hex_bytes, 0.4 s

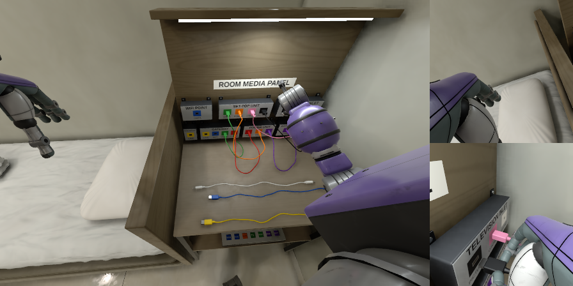R 342 382 548, -3 85 53, 99 -6 15, 7, tips 20 31 108, 18 60 110, 7 45 63, -10 43 56. L -320 188 216, 0 100 0, 45 0 -89, 96, tips 15 12 123, 21 -106 124, 4 -106 125, -13 -107 122. Base. Head -27 46. Camera 1375, 0 72 70, 100 0 0

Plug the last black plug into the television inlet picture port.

8247F78127F382380BFFF800800800800800800800800800800800800800800800800800800000800800800800800800800800800800800800800800800800800
